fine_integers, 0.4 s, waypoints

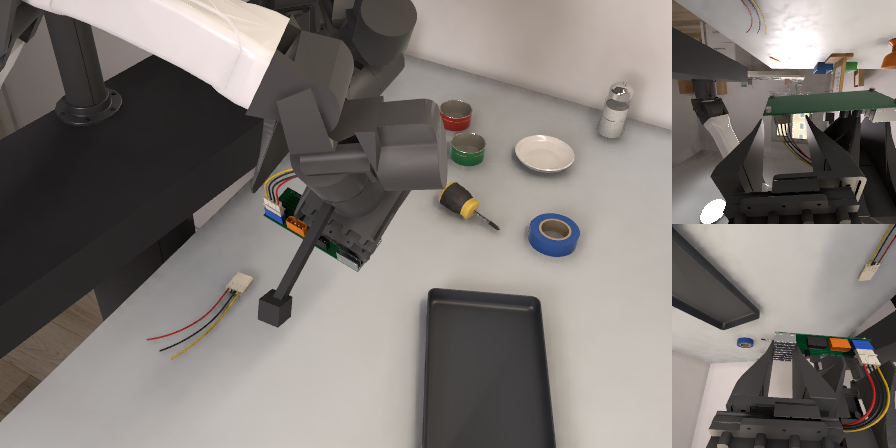R 425 -41 137, -10 59 -80, -99 -2 11, 25. L 330 -45 163, -2 -97 -26, 99 2 -12, 56. Camera 754 -518 700, -44 59 -67, 80 60 0
42467,-4102,13694,-18818,19099,7288,2509,33025,-4481,16255,13402,14942,-11629,5576

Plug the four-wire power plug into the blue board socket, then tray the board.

42461,-4404,13678,-18770,19211,7315,1506,33159,-724,17814,13794,14178,-11213,5576
